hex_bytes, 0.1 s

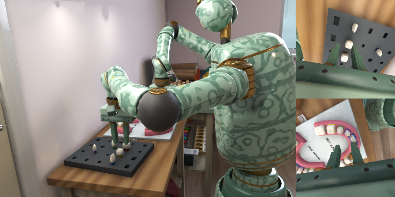R 52 340 1042, 0 100 1, 91 1 -42, 26. L -110 344 760, 1 100 0, -95 1 32, 30. Base. Camera 432, -1 26 97, 100 5 0

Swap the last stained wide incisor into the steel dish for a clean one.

7BB85282B800807825C3989682382F80980D822BA4800800800
